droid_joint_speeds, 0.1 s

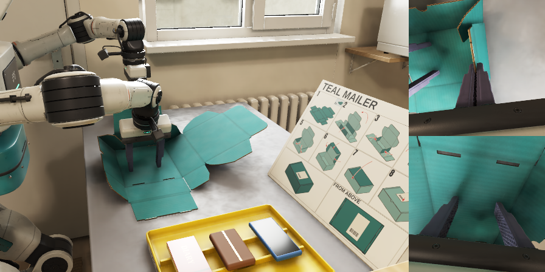R joints 106 38 -112 103 -67 56 -34, 452 -71 18, 0 38 -92, -100 -1 0, 70. L joints 108 18 -94 88 -73 94 -110, 460 55 123, 1 3 -100, -1 100 3, 2. Torso joints 223. Base. Camera 317 -999 500, 30 87 -39, 95 -32 0

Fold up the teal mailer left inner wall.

[0.01, -0.01, 0.00, 0.01, 0.00, 0.00, 0.02, 0.46, 0.04, 0.19, 0.03, 0.14, 0.02, 0.05, -0.05, 1.00, 0.000, 0.000, 0.000, 0.00]
